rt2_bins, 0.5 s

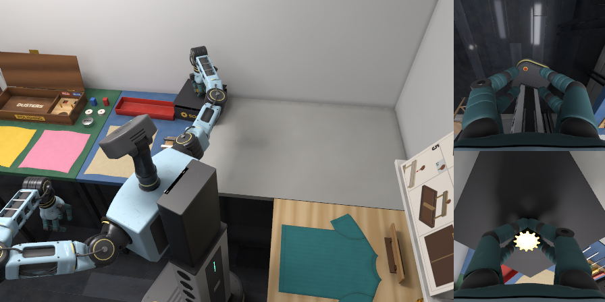R 340 -714 115, 3 3 -100, -83 56 -1, 0, tips 20 -8 127, 19 3 128, -19 16 129, -19 -22 130. L 386 175 111, 0 0 -100, 35 -94 0, 30, tips 19 23 131, 19 -23 131, -19 -23 131, -19 23 131. Base. Camera -543 479 1279, 36 -57 -74, -87 -50 -3

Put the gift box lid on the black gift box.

0 128 128 119 128 128 128 255 128 128 128 128 128 128 128 128 128 128 128 128 128 128 128 128 128 128 187 128 128 128 128 128 128 128 128 128 128 128 128 128 128 128
